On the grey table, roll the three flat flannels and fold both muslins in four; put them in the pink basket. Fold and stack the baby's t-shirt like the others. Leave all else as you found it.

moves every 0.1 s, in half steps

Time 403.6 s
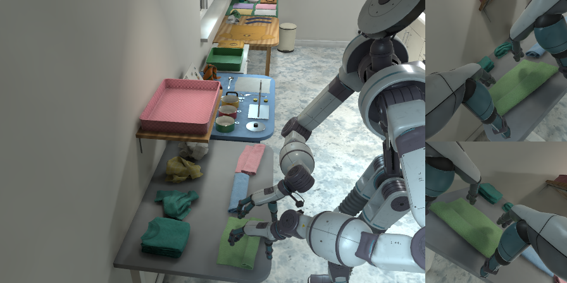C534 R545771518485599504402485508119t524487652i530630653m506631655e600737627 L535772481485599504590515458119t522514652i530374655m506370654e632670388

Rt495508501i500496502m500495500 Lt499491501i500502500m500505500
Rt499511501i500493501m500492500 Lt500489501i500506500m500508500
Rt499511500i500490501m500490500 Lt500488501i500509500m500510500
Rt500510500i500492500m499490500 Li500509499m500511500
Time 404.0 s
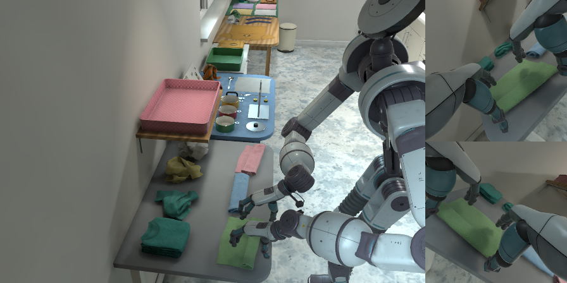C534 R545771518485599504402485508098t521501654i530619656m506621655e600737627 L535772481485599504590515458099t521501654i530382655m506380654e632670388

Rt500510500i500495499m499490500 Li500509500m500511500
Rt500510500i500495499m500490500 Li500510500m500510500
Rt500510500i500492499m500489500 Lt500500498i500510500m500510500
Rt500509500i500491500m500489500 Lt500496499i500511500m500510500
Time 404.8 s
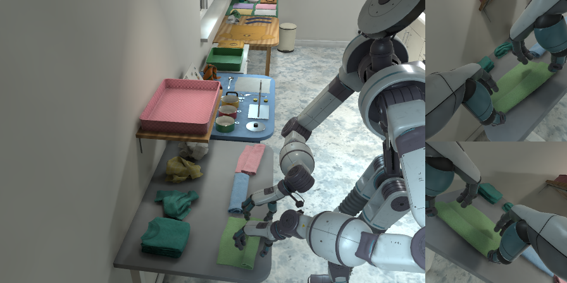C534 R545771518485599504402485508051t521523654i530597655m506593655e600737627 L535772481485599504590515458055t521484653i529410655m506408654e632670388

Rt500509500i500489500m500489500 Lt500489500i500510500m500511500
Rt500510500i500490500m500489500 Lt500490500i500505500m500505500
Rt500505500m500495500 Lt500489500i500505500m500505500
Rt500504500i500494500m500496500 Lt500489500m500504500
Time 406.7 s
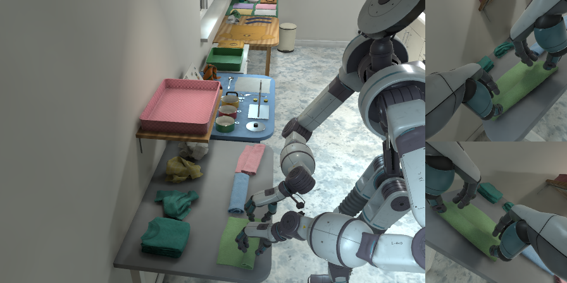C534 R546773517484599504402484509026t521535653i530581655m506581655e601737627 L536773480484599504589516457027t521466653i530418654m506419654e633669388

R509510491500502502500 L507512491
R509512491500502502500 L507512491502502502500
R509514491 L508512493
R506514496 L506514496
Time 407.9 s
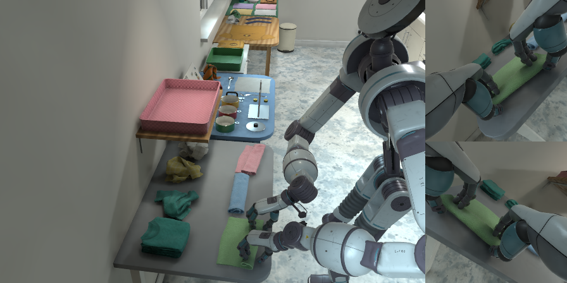C534 R548781516483598505402482510026t521535653i530581655m506582655e604739625 L537781479482598505588518457027t521466653i530418654m506418654e637676390

hold
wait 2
Rt500501500i500498500m500498500 Lt500499500i500501500m500501500
Rt500504500i500494500m500495500 Lt500496500i500504500m500504500
Rm500495500 Lm500504500
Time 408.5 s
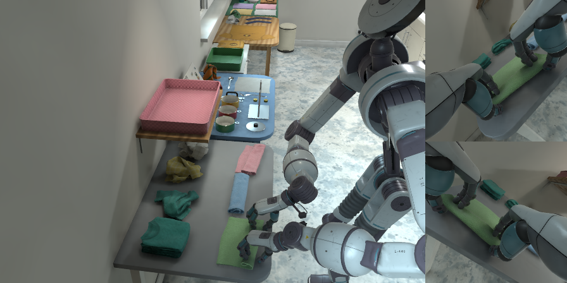C534 R548781516483598505402482510023t521536653i530580655m506580655e604739625 L537781479482598505588518457025t522465653i530419654m506420654e637676390

Rt500504501i500493500m500495500 Lt500496500i500505500m500505500
Rt500504501i500493500m500495500 Lt500497500i500505500m500505500
Rt500505500i500493500m500494500 Lt500497500i500505500m500505500
Rt500507499i500492499m500494499 Lt500497500i500505500m500505500
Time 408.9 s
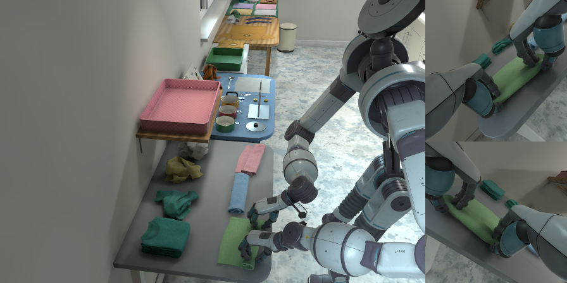C534 R548781516482598505402482510012t522541654i530572656m506574655e604739625 L537781479482598505588518457015t522460653i530425655m506425654e637676390

Rt500507500i500491499m500494500 Lt500497500i500506500m500505500
Rt500505500i500492499m500494500 Lt500496500i500506500m500505500
Rt500505500i500492499m500494500 Li500507499m500506499
Rt500507499i500497499m500493499 Lt499496500i500508499m500506499
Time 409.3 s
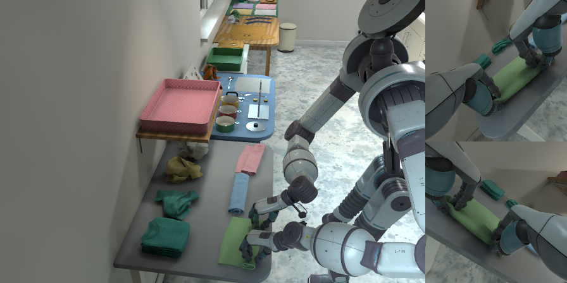C534 R548781516482598505402482510002t522545654i530567656m506568656e604739625 L537781479482598505588518457008t522458653i530429656m506430655e637676390

Rt500503499m500493499 Lt499495500i500505500m500506500
Rt500507498i500492498m500497499 Lt500493499i500502499m500506499
Rt500510497i499489497m501497498 Lt500495499i499505499m500502499
Rt500513496i499488496m501496497 Lt500491498i499508498m501504498
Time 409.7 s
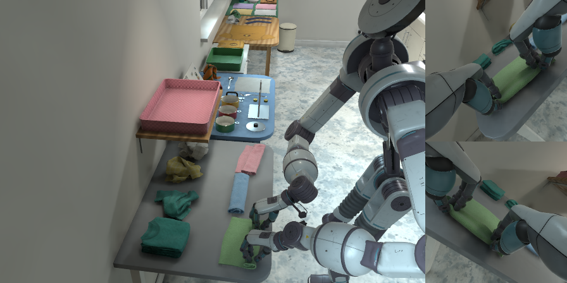C534 R548781516482598505402482510001t522545654i530566656m506565655e604739625 L537781479482598505588518457004t522457654i530432656m505433656e637676390

Rt500514496 Lt501488497i499511497m501505498
hold
Lt500488496m500505498
Li500509497
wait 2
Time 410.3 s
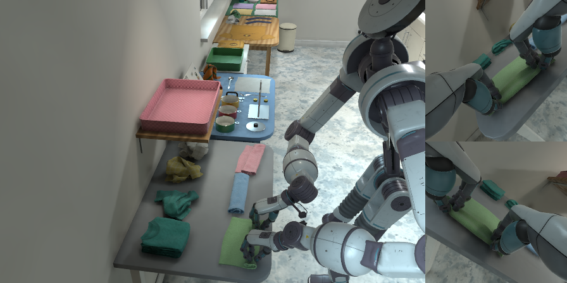C534 R548781516482598505402482510000t522545654i530567656m506565655e604739625 L537781479482598505588518457001t522456654i530435656m506435655e637676390

R496496502497500490500 L496498500497500490500
R492488503495500480500 L492490501495500480500
R490484503494500474500 L488484499492500474500
R488484503494500474500e488492501 L488484501492500472500
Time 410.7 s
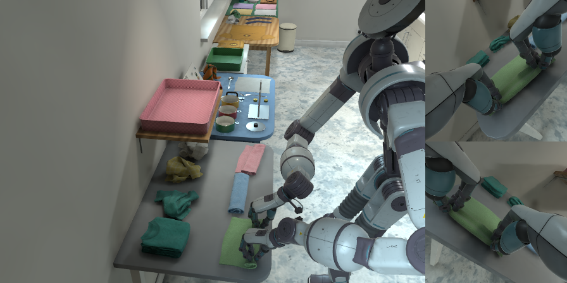C534 R547779516493600502401493510000t522545654i530566656m506565655e603739625 L536780479493600502590508456000t522456654i530435655m506436654e629671389

R484484505492500470500e484490501 L484484501490500471500
R478486507490500467500e484490501 L480486503490498467500
R476490508489500463500e488494497 L476490508489500463500
R476492508490500467500e488494495 L477490510492500464500t501488497
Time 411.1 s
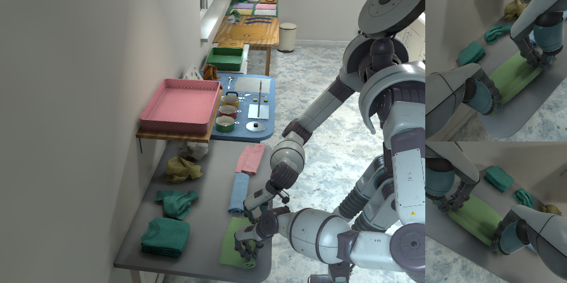C534 R544776517515599496402516510000t522545654i530566656m506564654e600737624 L534777479515599495589485457000t521456654i530435655m506437654e620673392

R484494505493500478500 L484492505494500476500
L494496502
R502498500500500498500
hold
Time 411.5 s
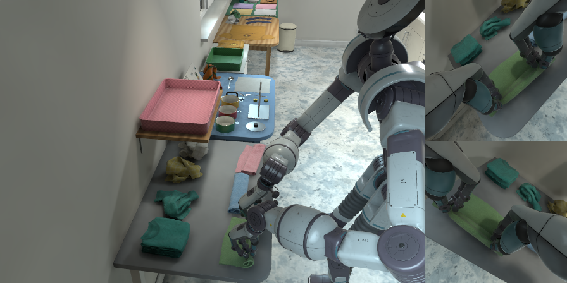C534 R543776517525597493404526509000t522545655i530566656m506564654e599737624 L532776480525597493587474457000t521456654i530435655m506437654e616677394

hold
hold
R490500503497500490500 L490500503497500490500
R482496505495500482500 L482498505495500480500
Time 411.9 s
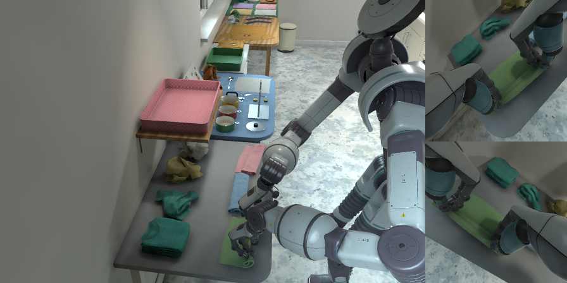C534 R542776517527596493404528509000t522545655i530566656m506564654e599737624 L532776480527596492586472458000t521456654i530435655m506437654e615678395

R476494508492500476500 L474496508492500476500
R474496508492500476500m500497499 L474496506492500476500
R474498508492502476500 L474498508492500476500
R474500508494500478500 L476500508494500478500
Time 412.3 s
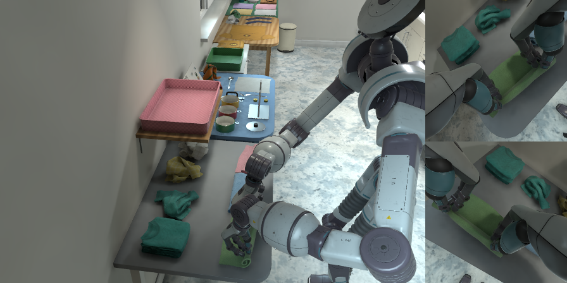C534 R538774518542590488410543508000t522545655i530566656m506564655e596735622 L528775481542590488580457459000t521456654i530435655m506437654e607686401

R476502508494500478500e479486493 L476502508494500478500
R476502506495500480500e472478500 L476502506495500480500
R484500503495500488500e478482504 L482500505495500486500
R492500503
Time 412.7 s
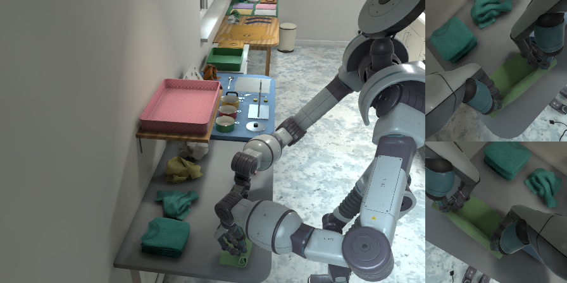C534 R534774519554583485417555506000t522545655i530565656m506564654e592732621 L524775482554583485574445461000t521456654i530436655m506437654e600692408

hold
hold
hold
hold
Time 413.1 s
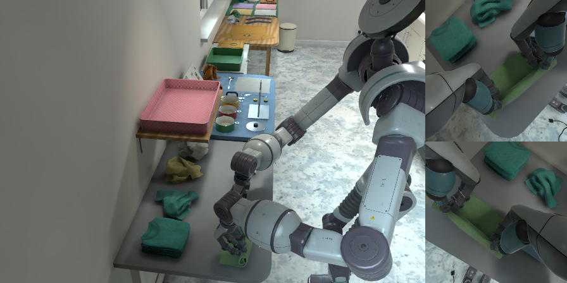C534 R534774520553583485416555506000t522545655i530566656m506564654e592732621 L524774482554583485574445461000t521456654i530436655m506437654e599692408

hold
hold
hold
hold
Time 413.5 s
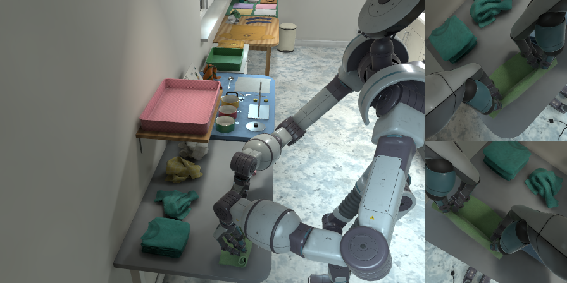C534 R534774520553583485416555506000t522545655i530565656m506564654e592732622 L524775482554583485574445461000t521456654i530436655m506437654e599692408

hold
hold
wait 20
R492502503500500494500 L492504503498500496500
R484504505497500490500 L484506505497500490500
